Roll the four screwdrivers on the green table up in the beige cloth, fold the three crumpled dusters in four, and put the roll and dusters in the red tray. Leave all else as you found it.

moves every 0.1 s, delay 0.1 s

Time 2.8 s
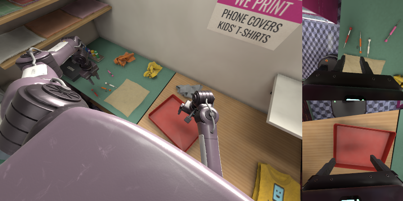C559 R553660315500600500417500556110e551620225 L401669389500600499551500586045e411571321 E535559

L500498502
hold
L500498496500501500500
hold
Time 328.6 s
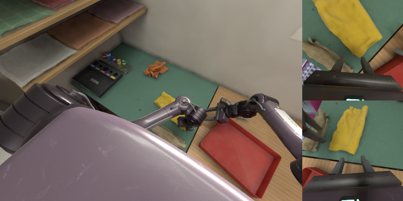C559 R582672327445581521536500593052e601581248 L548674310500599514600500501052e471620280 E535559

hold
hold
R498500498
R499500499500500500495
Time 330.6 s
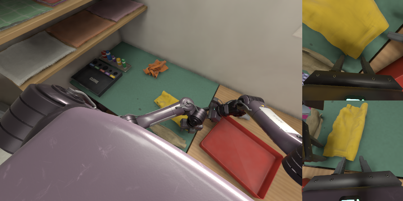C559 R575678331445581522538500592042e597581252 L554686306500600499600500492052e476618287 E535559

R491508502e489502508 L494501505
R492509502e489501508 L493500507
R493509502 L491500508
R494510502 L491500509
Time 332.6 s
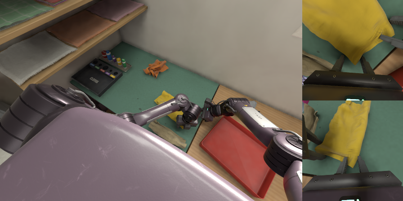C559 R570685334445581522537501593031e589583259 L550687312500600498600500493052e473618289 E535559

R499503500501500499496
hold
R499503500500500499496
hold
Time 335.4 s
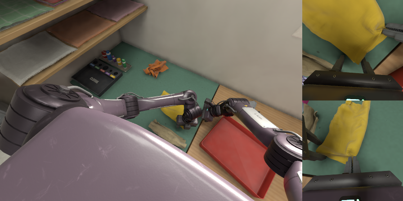C559 R570685334445581522538501593003e590583258 L550687312500600498600500493052e475610307 E535559

Le505482521
Le506481520
Le507480519
Le508479518
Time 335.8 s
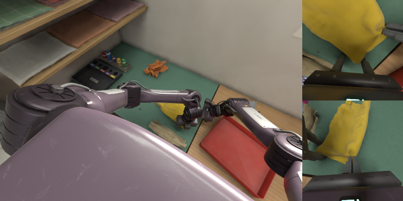C559 R570685334445581522538500593003e590583258 L550687312500600498600500493052e477602316 E535559

Le509479516
Le510479514
Le511478512
Le513477511
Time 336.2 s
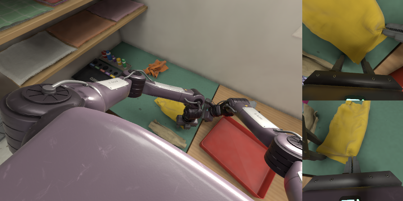C559 R570685334445581522538500593003e590583258 L550687312500600498600500493052e481592324 E535559

L499499499500500500496e512478509
L500491498e507482508
L500479498500501499500e503483509
L495469502502504500500
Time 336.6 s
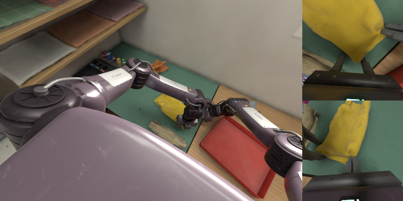C559 R570685334445581522538501593003e590583258 L550686312500600498600500493052e485583328 E535559

L489464508504507500496
L483470514503511499500
L478480520503514499496
L476487526502516500500
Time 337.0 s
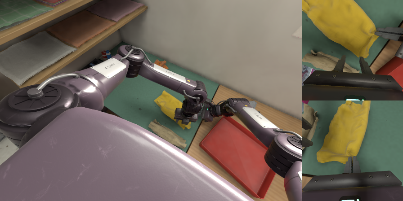C559 R570685334445581522538501593003e590583258 L544671316501600503598499480040e480575335 E535559

L476491529501517500500
L475494531501518500500
L475495532501518500500
L476496531501517499500
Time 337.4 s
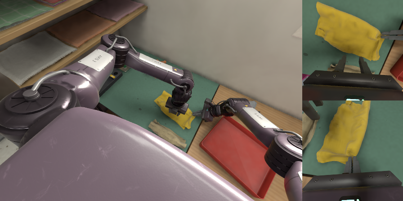C559 R570685334445581522538501593003e590583258 L533667329503600505589500454040e467568340 E535559

L476497530501517499500
L477500527501518500500
L478501525501518500500
L478504524500517500500
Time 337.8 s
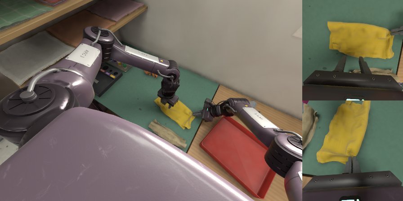C559 R570685334445581522538501593003e590583258 L523667342505600505573500432040e455563342 E535559

L480505523500517499500
L480508522501518499500
L481509520501517499500
L486507515501512500500
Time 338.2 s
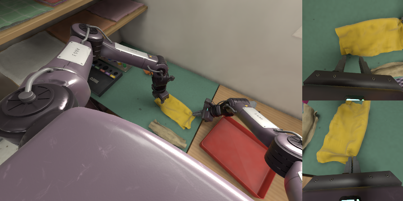C559 R570685334445581522538501593003e590583258 L513670352508600504552500415040e446561341 E535559

L492504509500508500500
L497502503
hold
L500500499
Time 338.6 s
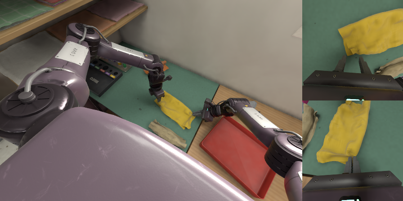C559 R570685334445581522538501593003e590583258 L510671356508600503543500410040e444561341 E535559

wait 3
L501500499
L502500499
hold
hold
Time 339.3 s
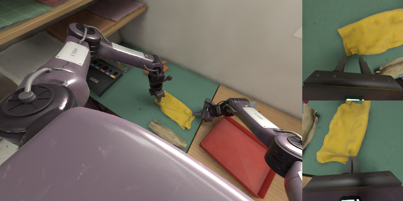C559 R570685334445581522538501593003e590583258 L511671356508600504544500410040e444561341 E535559

hold
L501500500500497501496
L501501500500493501500
L501503501499490502500
L501505501499487503500
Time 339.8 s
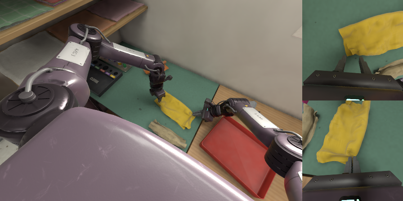C559 R570685334445581522538501593003e590583258 L511672356507600504548500412040e445561341 E535559

L502507500499486503496
L502510500499487503495
L501513500499487503500
L502513500499487502500
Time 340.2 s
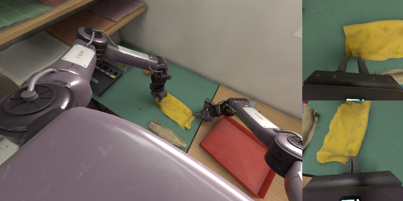C559 R570685334445581522538501593003e590583258 L511675356502600503565501424031e450564341 E535559

L501514499500490502500
L500514499500494502500
L500515499500497501500
L501514500
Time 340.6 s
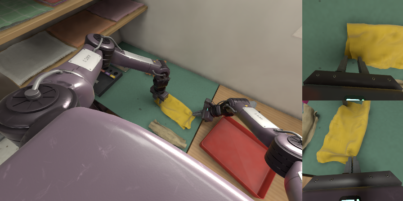C559 R570685334445581522538501593003e590583258 L512682356498600502576502435031e454569340 E535559

L501510499
L500505499
L500503499
hold
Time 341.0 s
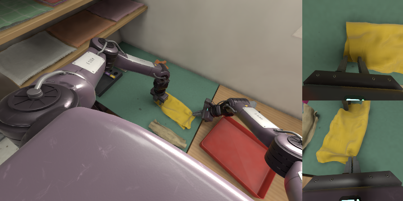C559 R570685334445581522538501593003e590583258 L512686356498600502576503435031e456572339 E535559

hold
L500501500500500500496
hold
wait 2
L499501500500500500496
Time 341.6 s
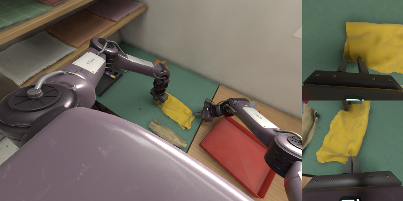C559 R570685334445581522538501593003e590583258 L512686356499600502576502435027e456572339 E535559

hold
L499501500500500501496
hold
L499501500501500500496
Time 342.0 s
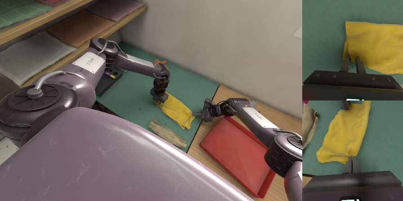C559 R570685334445581522538501593003e590583258 L512686356499600501576502435019e456572339 E535559

hold
L498501500500500500496
hold
L499501500500500501497
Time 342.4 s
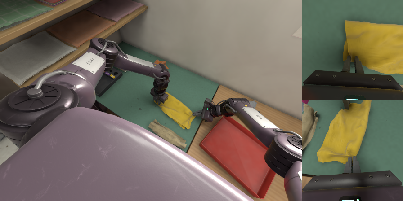C559 R570685334445581522538501593003e590583258 L512686356499600502576502435012e456572339 E535559

hold
L499500500500500500497
hold
L500501500500500500497
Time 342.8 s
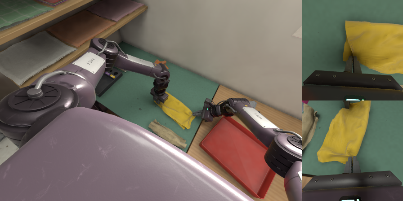C559 R570685334445581522538501593003e590583258 L512686356499600501576502435002e456572339 E535559

hold
hold
L500500500501500500506
hold
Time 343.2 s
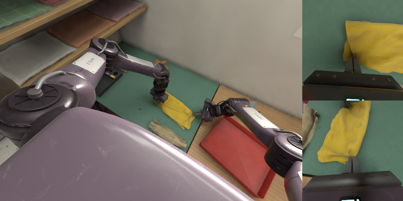C559 R570685334445581522538501593003e590583258 L512686356499600501576502435002e456572339 E535559

hold
hold
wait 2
L499499500499500499500
L498496501497500497500
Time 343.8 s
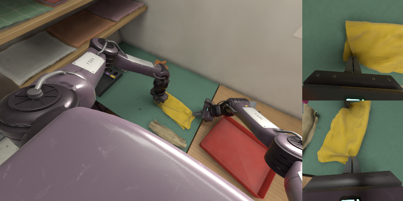C559 R570685334445581522538501593003e590583258 L512686356499600502576502435002e456572339 E535559

L498494502495500495500
L497493502494500494500
L496494503494500492500
L496495503493500491500
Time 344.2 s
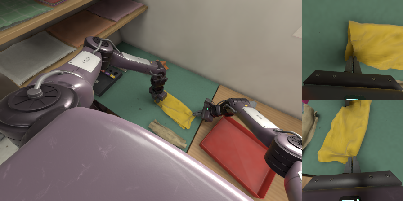C559 R570685334445581522538501593003e590583258 L511684357505600495576493436002e451570340 E535559

L496498503492500491500
L496500504492500491500
L495501504492500491500
L495500504493500492500
